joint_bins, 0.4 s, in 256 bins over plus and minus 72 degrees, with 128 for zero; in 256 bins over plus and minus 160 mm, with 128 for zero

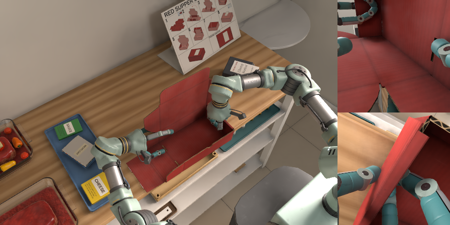R joints 92 23 -84 94 -132 124 123, 508 -95 32, 0 -6 -100, 8 99 -6, 9, tips 0 -25 144, 4 -5 145, -5 -5 146. L joints 66 31 -47 59 -91 106 103, 589 123 60, -12 -92 -38, -49 39 -78, 81, tips 0 58 147, 53 -31 147, -23 -12 148. Torso joints 275. Base. Camera 29 513 1058, 50 -38 -78, -62 -79 -1

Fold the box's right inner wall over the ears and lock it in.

131 130 128 128 130 129 122 58 128 128 128 128 128 128 128 128 128 129 129 129 132 128 127 132 151 128 128 128 128 128 128 128 128 128 128 128 128 128
